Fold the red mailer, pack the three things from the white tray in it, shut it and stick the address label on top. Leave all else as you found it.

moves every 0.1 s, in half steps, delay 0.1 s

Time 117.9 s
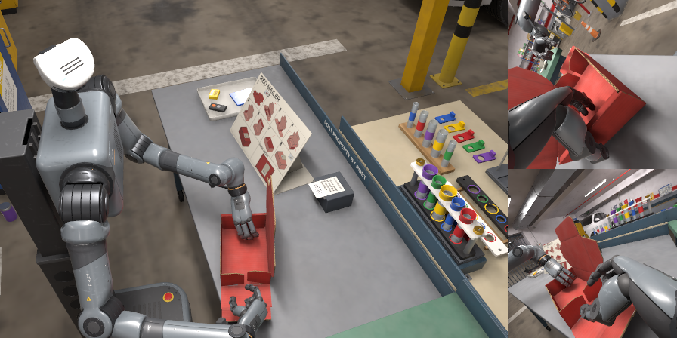C546 R488805418460551576583486554022t517520623i526572625m506544575r487540567e402770384 L488828499530595510496491599070t517497623i527411625m506410625r484410621e394779548

R510498481481482474500 L499530498e514492517
R510500481480482472500 L501534502
R510498481482482471500 L498524501
R512500480482482471500
R511502482482484471500
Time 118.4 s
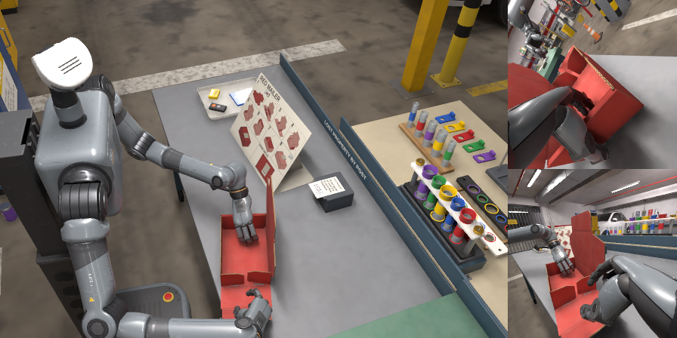C546 R490805413465574558568477570022t517520623i526572625m506544575r487540567e406767381 L488832498528596508495493600070t516497623i527412624m506410625r484410621e396778550

R509504483482486471500 Li500498501
R505504484483488470500
R501506486482488469500 Li500497501
R499508487484490468500 Lt501498500
R498510488487492468500 Li500496500
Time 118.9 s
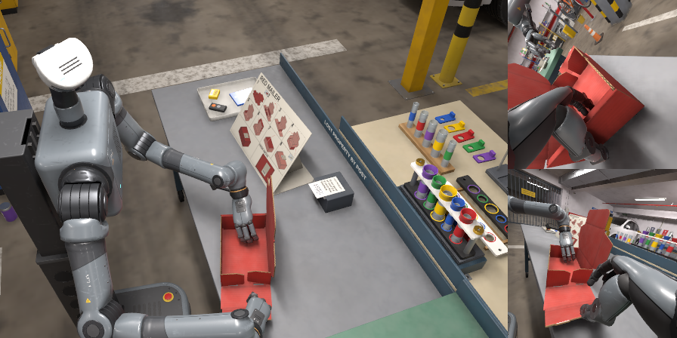C546 R491806408484590541552472581022t517520623i526572625m506544575r487540567e402767379 L488832498528596507495494600069t516497623i527412625m506410625r484410621e396778550

R496512489486494467500 Lt501498501
R494512490486496467500 Li500495500
R492514491488496466500
R491516492489496465500 Li501495499
R489518492489496465500 Lt501500500i500496500r500502500
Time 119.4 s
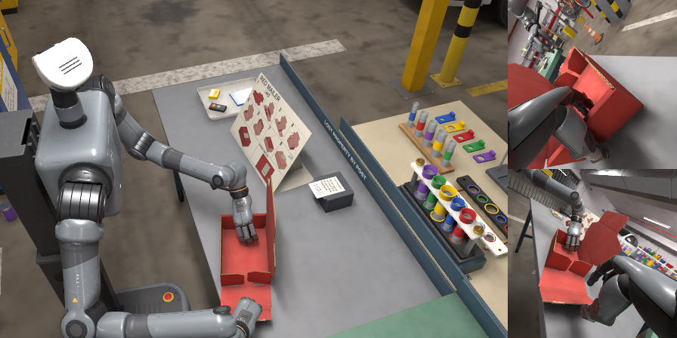C546 R490810405513595530538467587022t517520623i526572625m506544575r487540567e390768381 L488832498528596507495494600069t517496624i527411625m506410625r484410621e396778550

R489520492489498465500 Lt500496500i500501500m500502500r501506500
R489518492491498464500 Lt500494500i500502500
R489518492490498462500
R489520492488498463500 Lt500496500
R490518494489498467500 Lt500499500
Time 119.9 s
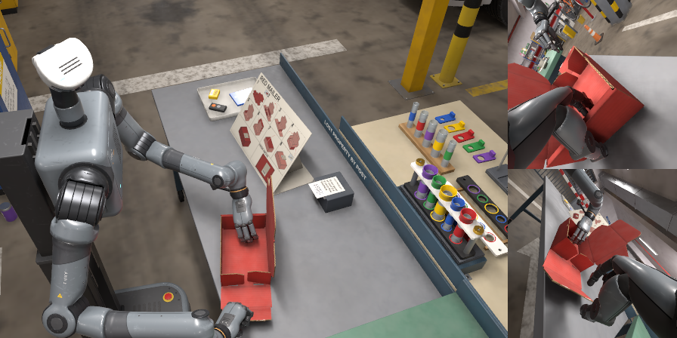C546 R487814403545587521524465591022t517520623i526572625m506544575r487540567e377770388 L488832498528596507495494600065t517493624i527411624m506412625r484416621e396778550

R495512496494498481500 Lt500501500i500500501m500499500
Lt500502500
Lt500502500
Li500499500
Lt500501500i500498500
hold
R504502500
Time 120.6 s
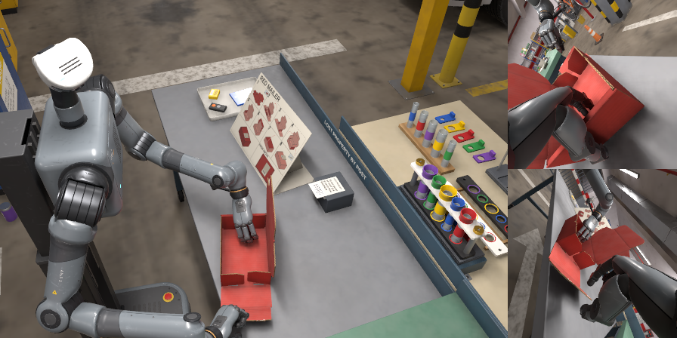C546 R486815402552583519521466592022t517520623i526572625m506544575r487540567e374771390 L488832498528596507495494600069t516497623i527412625m506411625r484416621e396778550

R505504502
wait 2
Lt501500500m500499500
hold
R508512509501494502500
R516532525500484509500
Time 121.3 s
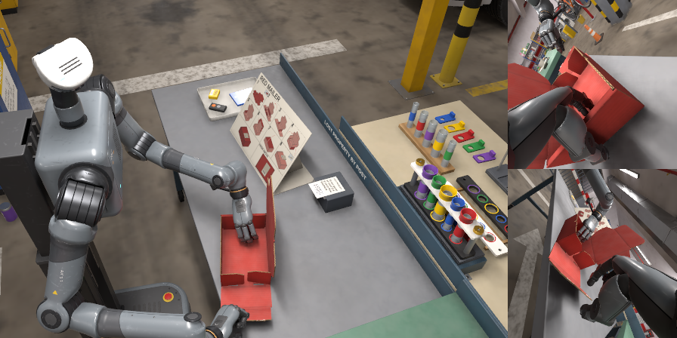C546 R487816403552583520519466592022t517520623i526572625m506544575r487540567e375771389 L488832498528596507495494600070t517498623i527412625m506410625r484416621e396778550

R523544537501476513500
R521546541501476513500
R514540541500478509500
R505532538500480504500
R502520531501484502500t500505500i500496500
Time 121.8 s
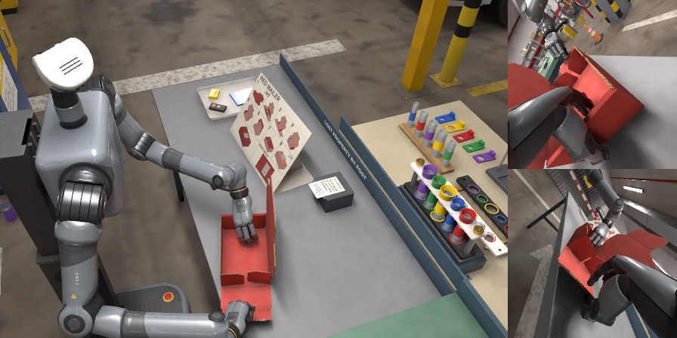C546 R490827414539587530502466594022t517520623i526572625m506544575r487540567e389773388 L488832498528596507495494600070t517498623i527412625m506410625r484416621e396778550

R501506518501492502500
R501498506i500496500
R503494501t500503500i500496500
R502492499498500501500t500503500i500496500
R502490499t500503500i500496500
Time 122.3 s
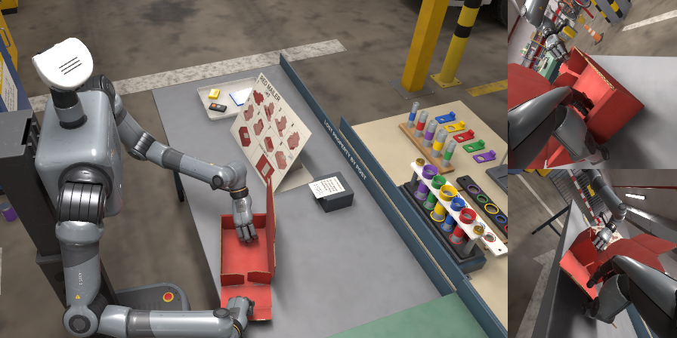C546 R490826416537587531499467594013t517526623i525566625m506544575r487540567e390773388 L488832498528596507495494600070t517498623i527412625m506410625r484416621e396778550

R502490499t500503500i500496500
R503492498497500499500t500503500i500496500
R503492498t500504500i500495500
R502492499i500495500
R502492499t500504500i500495500
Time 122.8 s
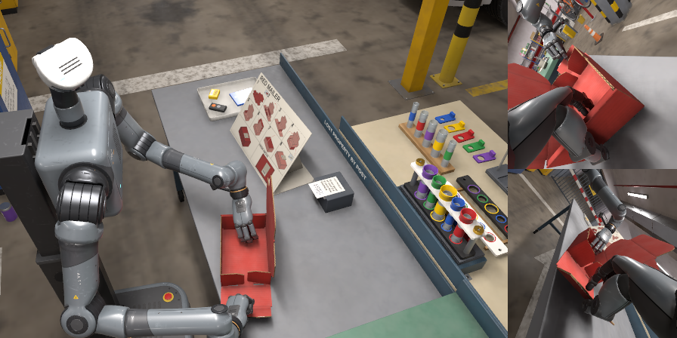C546 R490823416538588530499468595005t517530623i525560625m506544575r487540567e389772387 L488832498528596507495494600070t517498623i527412625m506410625r484416621e396778550

R503492498498500501500t500504500i500495500
R504480507496500500500t500504500i500495500
R502462524489500501500t499504500i499495500
R503450537484500500500t499500500
R502450545484500500500t500505499i500495498m500500499r500501499
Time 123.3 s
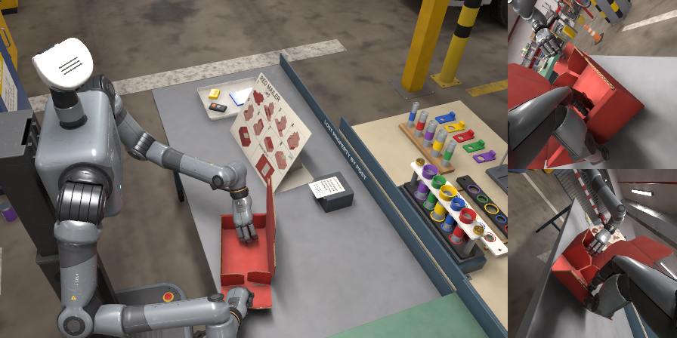C546 R489815420538590523499476597000t517534624i524553625m506544575r487540567e387771385 L488832498528596507495494600070t517498623i527412625m506410625r484416621e396778550

R502456549484500500500t501511496i499490495m500500497r500500497
R501460555484500500500t502518493i499485491
R501464559484500500500t502518493i499486492m500500497r500500497
R500470562484498500500t502517494i499485492m500500497r500500497
R501478564484498500500m500500497r500500497e521510513
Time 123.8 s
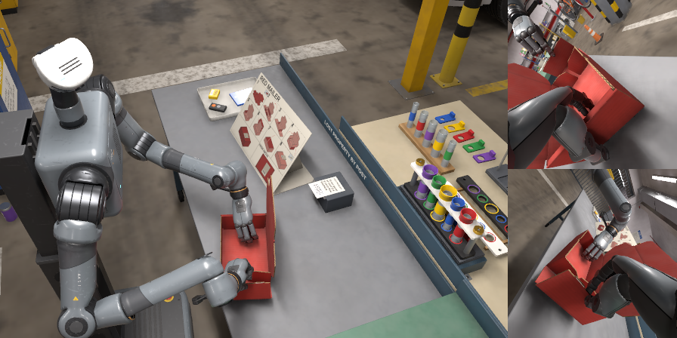C546 R489805434538592509499491600000t516537622i524550623m506544571r487540563e389771384 L488832498528596507495494600070t517498623i527412625m506410625r484416621e396778550

R501486566484500500500m500500497r500500497
R502494545492500498500t501508498i499491497m500500499r500500499
R504500503503500494500t500499500i500499500m500500502r500500502
R504506470513502490500t500498500i500500499
R504508459517502490500t500498500i500501499
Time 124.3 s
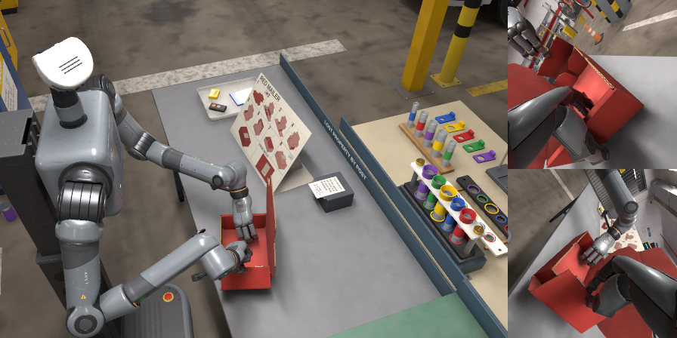C546 R488803440542591505500495600000t516536623i524552624m506544571r487540562e388772386 L488832498528596507495494600070t517498623i527412625m506410625r484416621e396778550

R505508460516502491500t500498500i500502499
R505508460516502491500t500498500i500503500
R506506458514504492500t501490500i501512501m500500501r500500502
R507502450514506492500t501482500i501517501m500500503r500500503
R509500438513508495500t501478500i502521501r500500503e480498502
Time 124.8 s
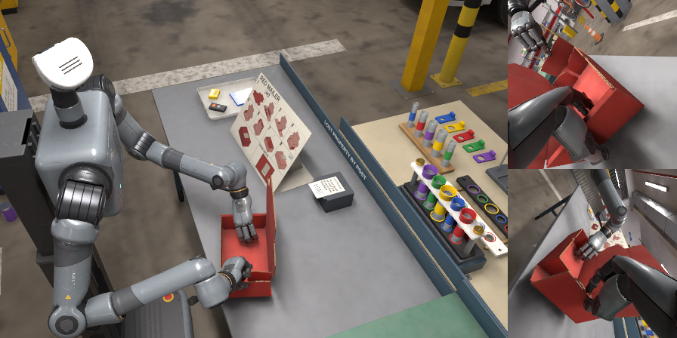C546 R489804429550585516502480598011t516526623i525562624m506544572r487540564e381770385 L488832498528596507495494600070t517498623i527412625m506410625r484416621e396778550

R510498428514510497500t500481501i502521501r500500502
R511500422513510499500t500484501i502519501m500500501
R513508421511510503500t500492500m500500501r500500501
R514518423507508505500
R513528426507506505500
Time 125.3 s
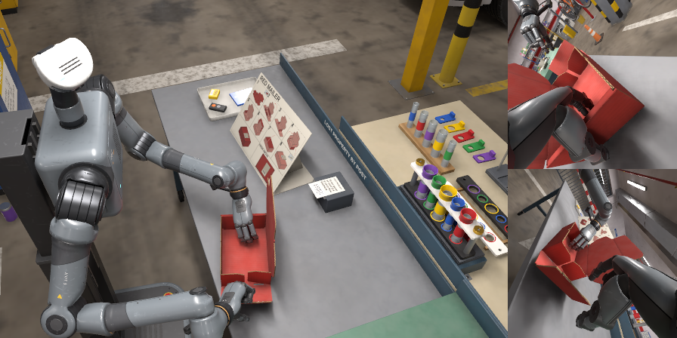C546 R492805409551583521510469595045t517505623i527587625m506544575r487540567e380769384 L488832498528596507495494600070t517498623i527412625m506410625r484416621e396778550

R510526444
R506514474
hold
hold
hold
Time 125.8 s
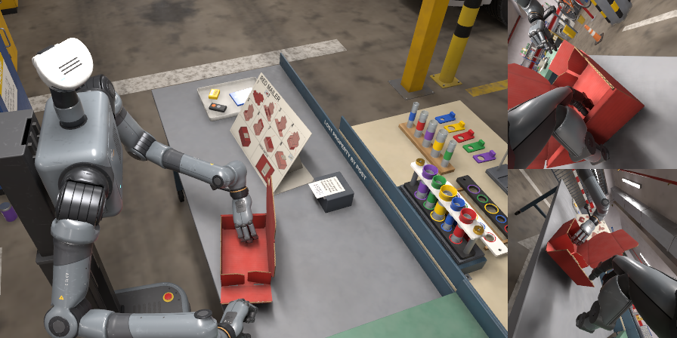C546 R493807402551583523512467594045t517505623i527588625m506544575r487540567e382769383 L488832498528596507495494600070t517498623i527412625m506410625r484416621e396778550

R503502501501500502500t500498500i500503500m500500504r500500501
Rt500493500i501509500m500502520r500499513
Rt500487500i501515499m500522541r500511539
Rt500485499i501514498m500555544r497547553
Ri501509498m500554529r495564540
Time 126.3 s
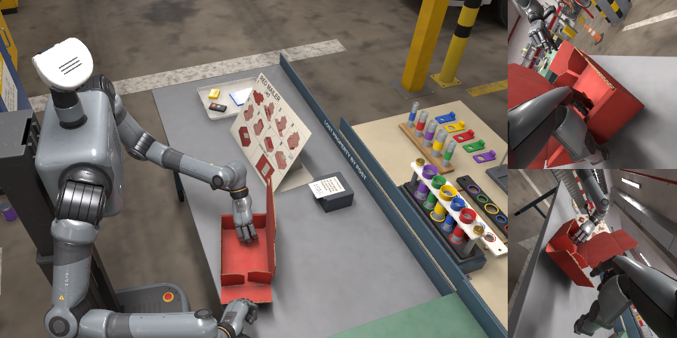C546 R493808402550583523512467594074t516492623i529602625m506563616r487550606e382769383 L488832498528596507495494600070t517498623i527412625m506410625r484416621e396778550

Rm500538509r496549517
Rm500519500r498523500
Rr499512498
hold
hold
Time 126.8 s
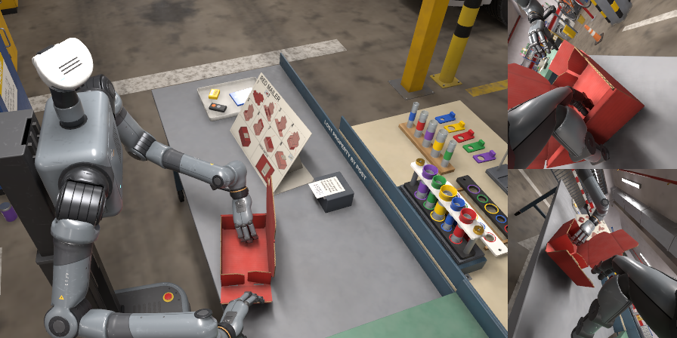C546 R493807402550583523512467594096t516488622i529606623m506606625r482605622e382769383 L488832498528596507495494600070t517498623i527412625m506410625r484416621e396778550

hold
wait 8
R505522484t500505502i500497501m500499500r500499500
R504542470501500502500t500512502i499489502m500494500r501493500
R505546481505498502500t500516501i498484501m500489500r501488500
R504540500509498500500t500511501i499488501m500489500r501489500
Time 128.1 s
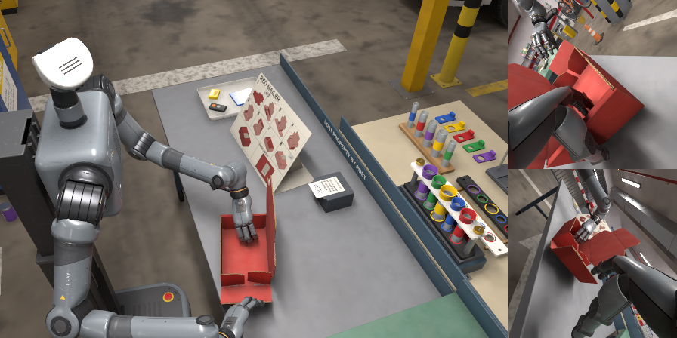C546 R493813398550583524512466593091t516494623i528599625m506603625r482603622e384769383 L488832498528596507495494600070t517498623i527412625m506410625r484416621e396778550

R507532517511496499500i500497499m500490500r501490500
R508526526511496499500t500502500i500499500m500495500r500496500
R509512541512496500500t500502499i500501500m500501500r500497500
R507500553513496502500t501511498i500495500m500499500
R508490562513494502500t500496499i500499500m500498500
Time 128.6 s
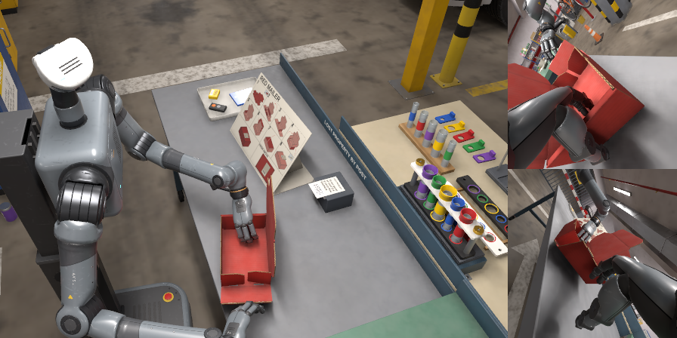C546 R494819406550580534508456590071t517504624i528591625m506593625r483591621e388773387 L488832498528596507495494600070t517498623i527412625m506410625r484416621e396778550

R509488569512494500500t500501500i500499500m500498500
R511490569514492501500t500494500i500502500m500498500
R509494569517490502500t500499500r500499500
R508498567520488503500
R509500569523488503500i500499500m500497500r500498500
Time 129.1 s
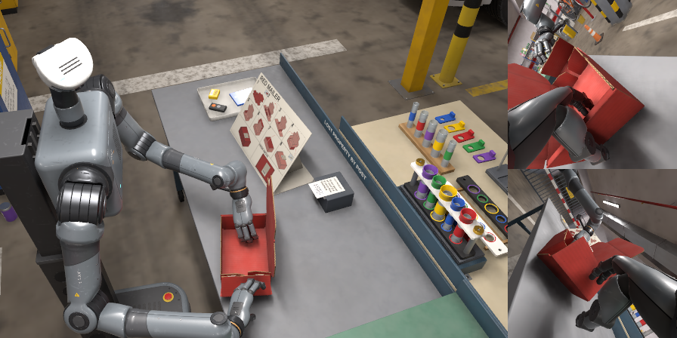C546 R495815424546574549502444583069t517504624i527589625m506590625r483591621e391776393 L488832498528596507495494600070t517498623i527412625m506410625r484416621e396778550

R507504570524490502500t500502500m500499500r500497500
R505506570523494501500t500511500i500494500m500497500
R504506569521498500500t501522499i499488500m500494500
R502508561514500501500t501523498i499487499m500492499r500495500
R502508545499500498500t502529493i499481497m500487498
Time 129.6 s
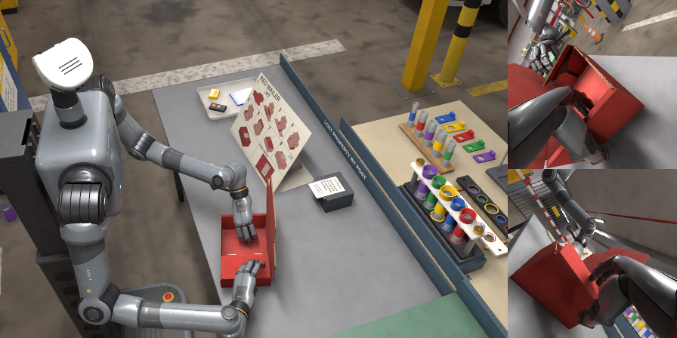C546 R496815443542563566497428570048t517518624i527581625m506585625r484588621e395779401 L488832498528596507495494600070t517498623i527412625m506410625r484416621e396778550

R503510526484502495500t499488500i500504500m500499500
R501508518474504494500t500483501i501508501
R501510518468504493500t501487501i500505501m500498501r501492500
R503512510466504492500t501498500m500499500r500498500
R505510504467504491500t500511499i499493499m500498499r501494500
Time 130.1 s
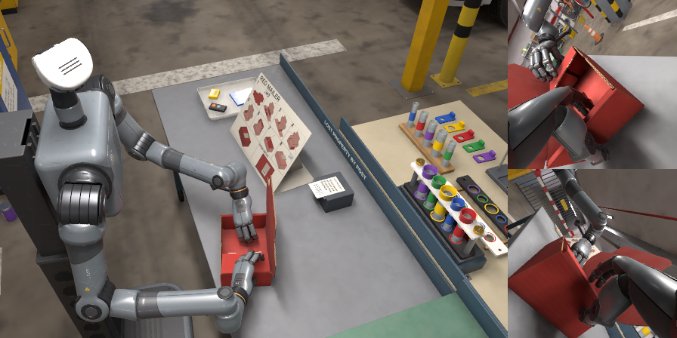C546 R496818449546572552496443582052t517512624i527581625m506579625r484580621e390779401 L488832498528596507495494600070t517498623i527412625m506410625r484416621e396778550

R504512503470506492500m500501500r500495499
R504512503472506491500
R504512503473504488500i500496500
R505512502474504487500t501504500i500496500m500499500r500498500
R506512499475504489500i500496500m500498500
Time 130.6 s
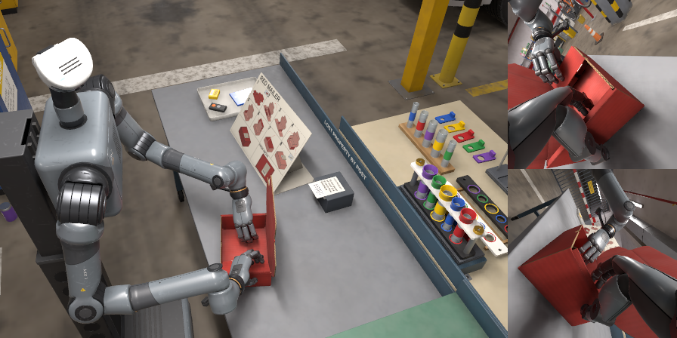C546 R496820449556578529496468595040t517521623i526576624m506579624r485574621e386778400 L488832498528596507495494600070t517498623i527412625m506410625r484416621e396778550

R506512499477504488500t501503500r500498500
R506512499480502486500t500503500i500496500m500498500r500498500
R503512498482502485500t500503500m500498500r500498500
R503510496483502486500t500504500i500496500m500498500r500498500
R505510497484502488500t500505499i500496500m500497500r500498500
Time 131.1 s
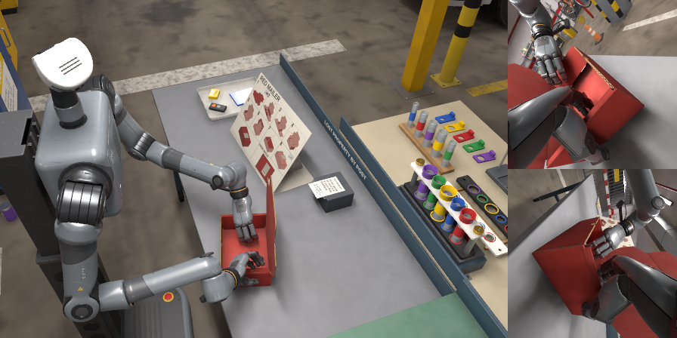C546 R497822448566574513496487599033t517525623i526572624m506576624r485571621e382778401 L488832498528596507495494600070t517498623i527412625m506410625r484416621e396778550

R506510494487502489500t500506499i500495500m500497500r500498500
R505508493488500491500t500507498i500495499m500497499r500497500
R505508493489500492500t501507499i500494499m500497500
R507508492491500492500t501506499i499493499m500496500r500497500
R507508492491500492500t501505499i499492499m500497500
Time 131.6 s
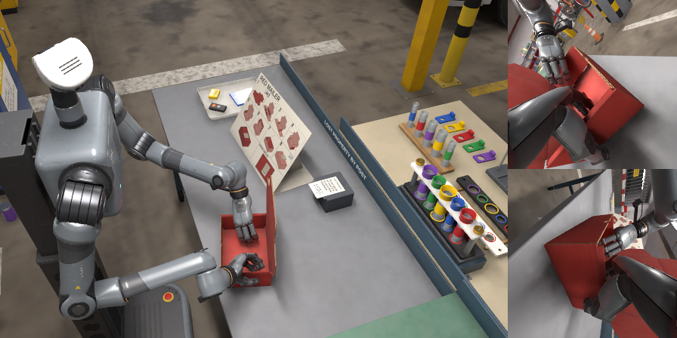C546 R497824447573568504496499600023t517532622i526571624m506572624r486568621e380778402 L488832498528596507495494600070t517498623i527412625m506410625r484416621e396778550

R507510492491500492500t500506498i499490498m500497499
R508510491492502493500t500507498i499488497m500497499r500498500
R508510489492502498500
R506510490493502499500t501507499i499487498m500498500
R507510492493500499500t502507498
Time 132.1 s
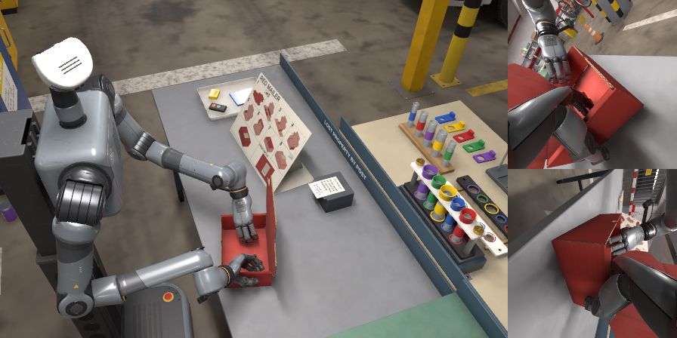C546 R497824446577564500496506600017t517536621i526570624m506568623r486565621e378778403 L488832498528596507495494600071t517498623i527411625m506410625r484416621e396778550

R507510492493500499500t502508498i499486497m500499500
R507510492494502501500t502510497i499484496m500497499r500498500
R504510491494502501500t502511497
R504512491494500501500t503511496i499483496m500497499
R504512491494500501500t503512495i499482495m500497499
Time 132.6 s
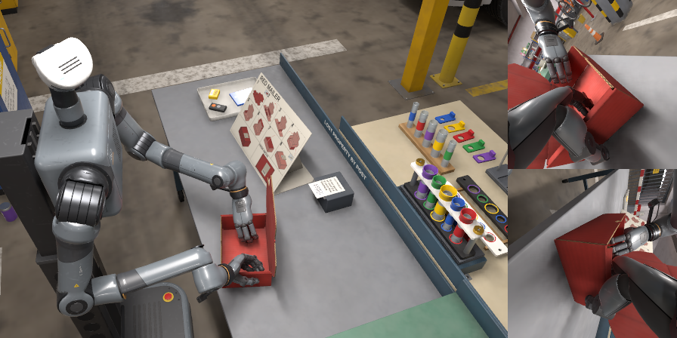C546 R497824446577564496496511599013t516538621i526569625m506565623r486563621e378778404 L488832498528596507495494600071t517498623i527411625m506410625r484416621e396778550

R504512491494500501500t504513495m500497499
Rt504513495i499482495m500497499
Rt504514495i498481495
Rt504515494i498481494m500497499
Rt504516494
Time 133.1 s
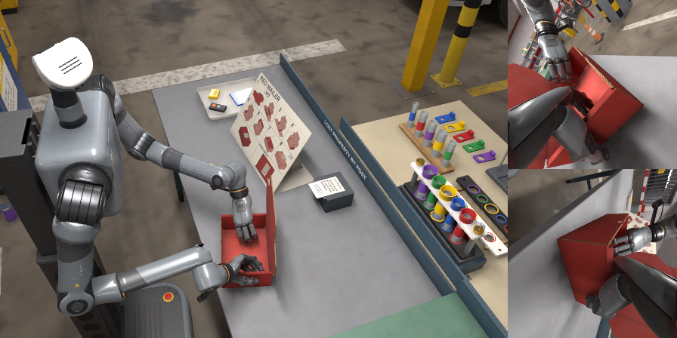C546 R497825445577563495496513599010t516539621i525568625m506564623r486563621e378778404 L488832498528596507495494600070t517498623i527411625m506410625r484416621e396778550

Rt505516493i498481494m500496499
Rt505517493i498480494
Rt505518492i498480493
R505514493t506520491i498477492m500494498r500499500
R503518494t506521491m500493498r500498500
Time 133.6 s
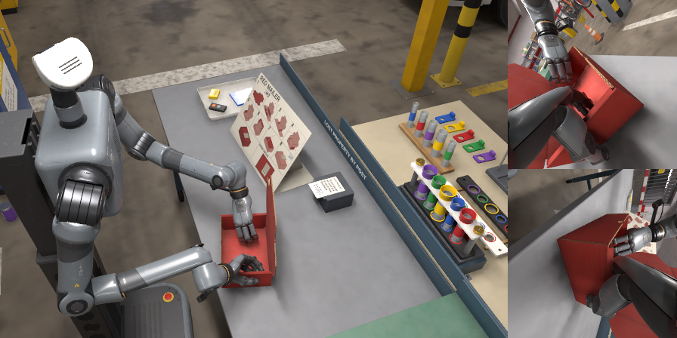C546 R497825445577563495496513599009t516540621i525567625m506564623r486563621e378778404 L488832498528596507495494600070t517498623i527411625m506410625r484416621e396778550

R504524495t506522490i498477492
R504528495
R503532496t507525488i498478492m500494498r500498500e500504509
R503534496497500504500t508526487m500494498
R501532497t506528486
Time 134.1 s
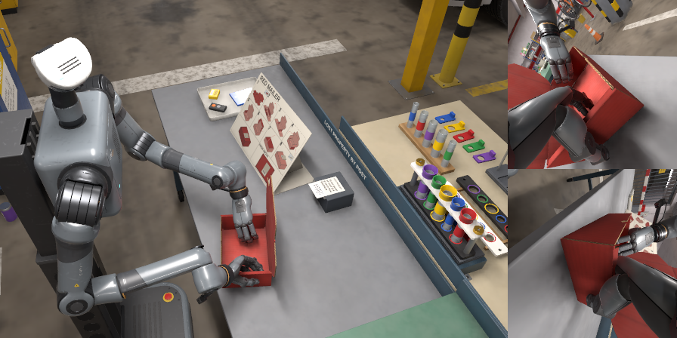C546 R497826445578562495496513599004t515540620i525561623m506560622r486560621e378778405 L488832498528596507495494600070t517498623i527412625m506410625r484416621e396778550

R503532496
Rt507530484i498481492m500495498
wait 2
Rt507527486i499482493
Rt506521491i499486495m500497499
Rt505515494i499489497m500499500
Rt505512496i499491498m500500501
R503534498t505509497i499493498m500501501
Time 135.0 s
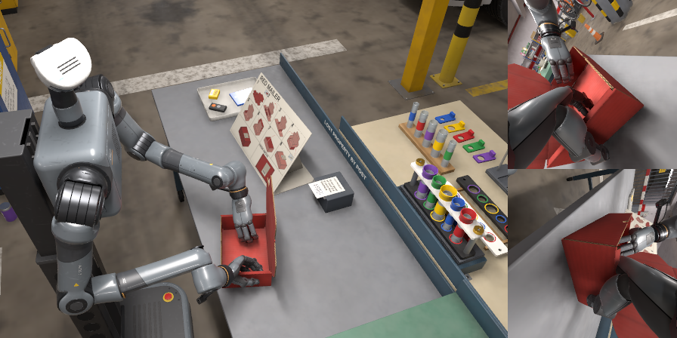C546 R497827445578562495496513599004t514540621i525561624m506560622r486559620e378779405 L488832498528596507495494600070t517498623i527412625m506410625r484416621e396778550

R503534496t505508498
R503534496t504507498i500495498m500501500
R503536496t503507498i500496499
Rt503507498
Rt503507498m500501500
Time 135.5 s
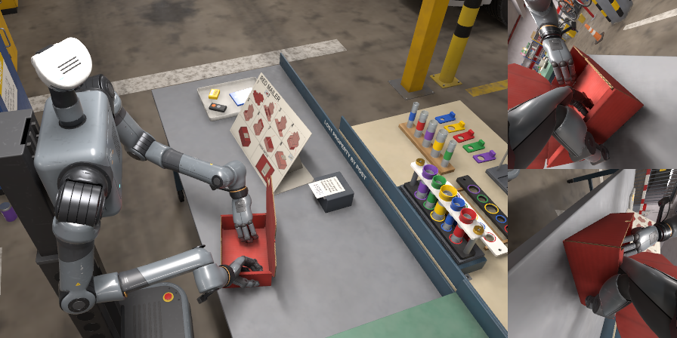C546 R497829446576565494497514599007t515537622i525560623m506561623r486559620e379779406 L488832498528596507495494600071t517498623i527411625m506410625r484416621e396778550

R503528494r500499500
hold
hold
R503530494m500500501
R503534494t502506499
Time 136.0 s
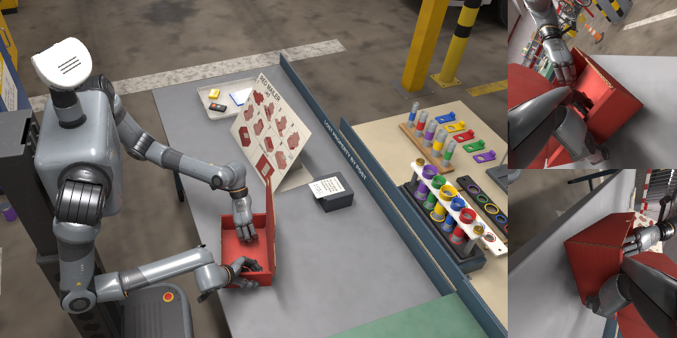C546 R497829446575566493497514599008t515537622i525560623m506562623r486559620e379779407 L488832498528596507495494600071t517498623i527411625m506410625r484416621e396778550

R503538494
R503540494
hold
Rt502508498m500499500r500499500
R505536493
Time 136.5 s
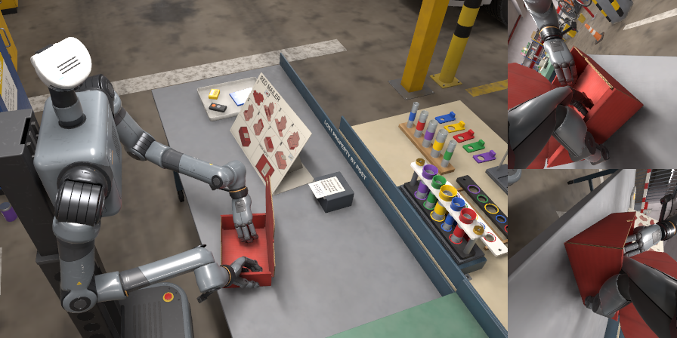C546 R497830446574567492497514599007t515537623i525560623m506561624r486558620e380779407 L488832498528596507494494600071t517498623i527411625m506410625r484416621e396778550

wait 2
R505524493t501504499i500498500 L499520503t500495501i500502500m500501500
R505514493t500499500i500499500 L501516506505502502500t500493501m500502500
R506504494i500501500m500501500r500501500 L502514508504502500500t500492501i500504501m500504500r500502500
R504494495t500498500i500501500m500502500r500502500 L502510508i500505501
R504488495502496495500t500498500i500502500m500503500r500503500 L502508508503500498500t500496500i499507501
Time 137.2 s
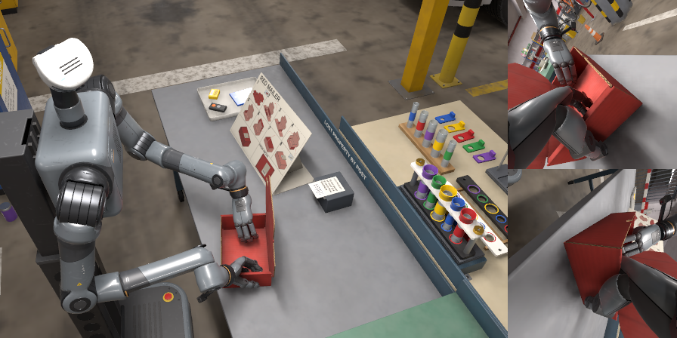C546 R497829445575566493497515599010t515535623i525562624m506562624r486558620e379779406 L488832499529596507495494600063t517490624i528409625m506414625r484417621e395779551

R503484496503496501500t500497500i500502499m500504500r500504500 L503506510502500499500r500501500
R500484500505498513500t501493500i500505499m500504500r499508500e511500496 L501502511502500499500m500501500r500501500
R498488501507502521500t501493501i500505500 L501500511501500497500t500498500i500506500m500502500r500502500
R497492502507502528500i500505501m500502501 L502498508t500496499i500505499m500504499r500503500
R496498500508502535500t501497501i500501501 L503496505499500498500t500494499i500505499m500504499r500503500
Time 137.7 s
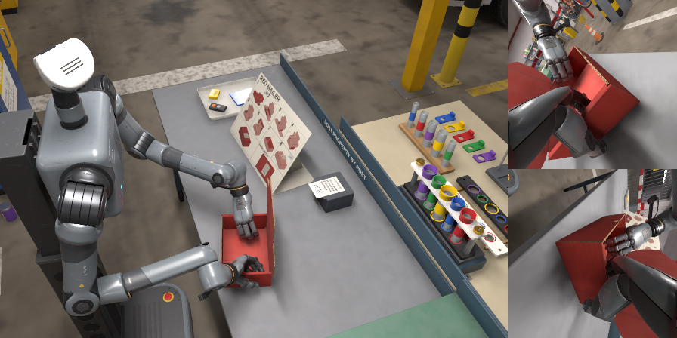C546 R496826445565576496495510599024t516528623i526569624m506567624r486567620e383779405 L489831501530595506495495600054t517487624i527417625m506416624r484419621e395778552

R497498499508502535500i500498500 L502494503498500497500t500501500i500500499m500501500r500501500
R497500499505502520500 Lt500498500i500504500m500504501r500505500
Lt500497500i500505500m500504501
R498502501 Lm500505500r500505500
R498500501 Lt500496500i500504500m500505500r500505500
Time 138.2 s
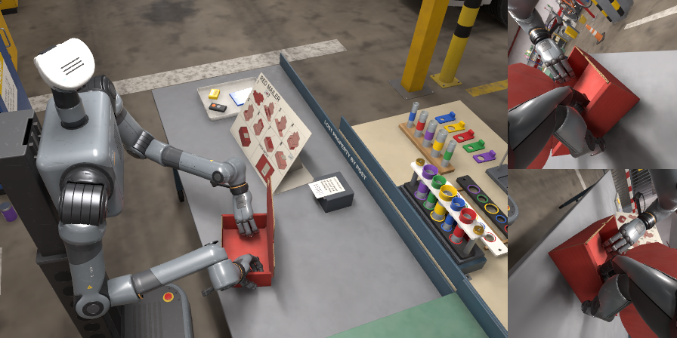C546 R495826445552585498495506600025t517526624i525567624m506568625r486567620e388780404 L489830502531595505495496600043t517482624i526424624m506422625r485425621e394778552

R500500500 L500500500t500496500i500504500m500505500r500505500
Li500504500m500505500r500505500
Lt500496500i500504500m500505500r500505500
R500500500 Lt500496500i500504500m500505500r500505500
Lt500496500i500504500m500505500r500505500
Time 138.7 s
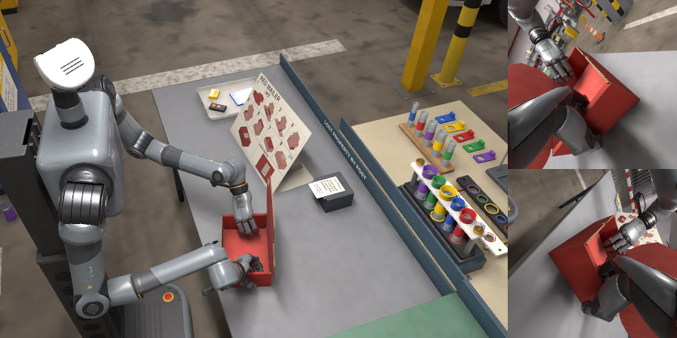C546 R495826445552585498495506600025t517526624i525567624m506568625r486567620e388780404 L489830502531595505495496600032t517477624i526429624m506429625r486432621e394778552

Lt500496500i500504500m500505500r500505500
Lt500496500i500504500m500505500r500505500
Lt499500500i500504500m500505500r500505500
Lt500501500i500504500m500505500r500505500
Li500504500m500505500r500505500
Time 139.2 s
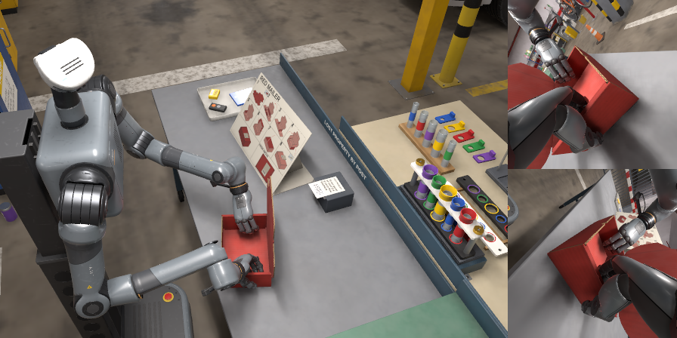C546 R495826445552585498495506600025t517526624i525567624m506568625r486567620e388780404 L489830502531595505495496600022t517475624i525435624m506437625r486440621e394778552

Lt500501500i500504500m500505500r500505500
R498500501501500506500 L501498502i500504500m500505500r500506500
R497498499503500514500 L501496502499500498500i500504500m500505500r501506500
R497498499504502516500 L502496503i500504500m500506500
R498498501503502517500 L500496504497500499500i500504500m500506500
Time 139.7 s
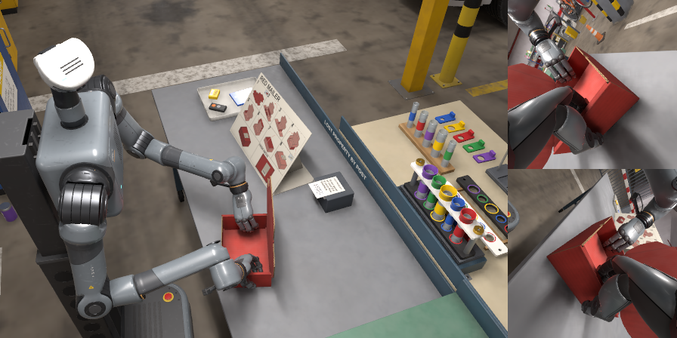C546 R495825445545589499495503600025t517526624i525567624m506568625r486567620e391780403 L490830502532595505495496600016t517476624i525441624m506445625r487448621e394778553

R497498502504500519500 L501496506i500504500
R497498502504500516500t500503500m500498500r500499500 L501496506497500499500i500504500
R498500501503500510500t500506500i500496501m500495500r500496500 L502494503i500505500
R499500498501500506500t500506500m500494500 L502494503499500498500t500493499i500501499m500502499
Rt500506500i500495500m500494500r500496500 L500494504498500497500t501485497i500505498m500504498
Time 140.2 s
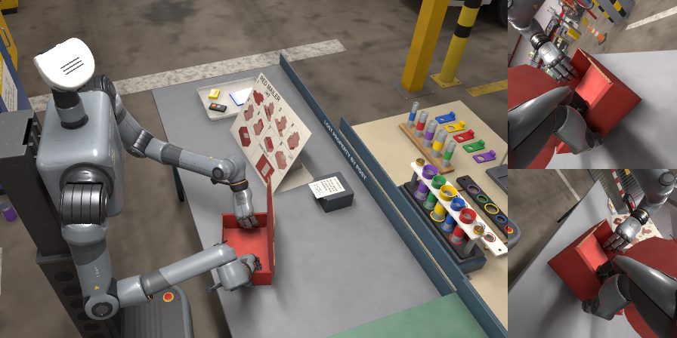C546 R494825446534594502495500600017t517531624i525565625m506564625r486564621e395780403 L490828503533594503495498600010t517475624i524447624m506448625r487449621e393778554

R500500500t500506499i499493499m500499499r500496500 L500496504t502478494i499508496m500507497r500504500
Rt500506499i500495499r500496500 L500496504t502480494m500508496r500505498
Rt500505500i500499500r500496500 L501496506499500498500i499508497m500510496r501507497
Rm500501500r500501500 Lr501508496
Rt500503500 Li499508497r501507497
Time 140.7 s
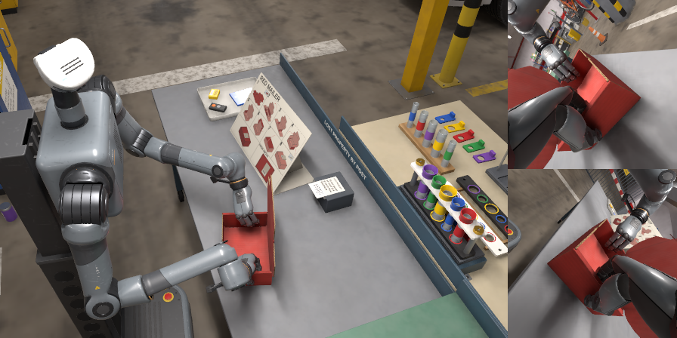C546 R494825446534594502495500600008t517538624i525563625m506563624r486561621e395780403 L490827504535594502496500600004t517470623i524449624m506449626r487448622e392778554

Ri500497499r500499500
Rt501508497i499492498m500498499r500499500
R499490498t502514494i499488496m500495498r500498499 L499488503
R499476498t502518493i499486496m500494498r500496499 L499476503
R494468497500498500500t502516493 L491468500500496500500
R486466496500496500500r500497499 L479466500500494500500
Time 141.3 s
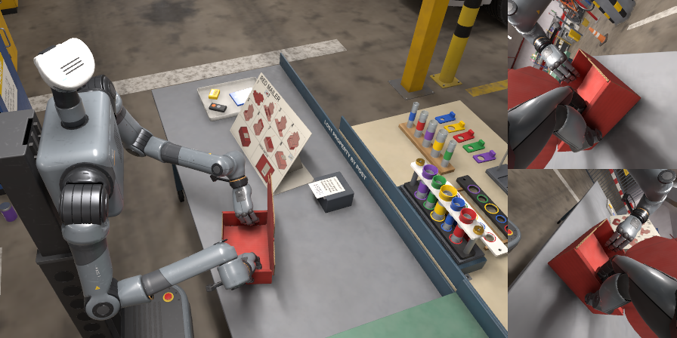C546 R493822446534594502495500600005t517541623i525562625m506563624r486562621e395780402 L490824504535594502495500600004t517470623i524449624m506449626r487449622e392778555

R481466495500494500500r500497499 L466466496500492500500
R475466493500492500500e487498493 L459466496500490500500
R471466493500492500500 L453468494500490500500
R472466495500492500500 L451468495500490500500
R474466494500490500500 L453466494498490501500
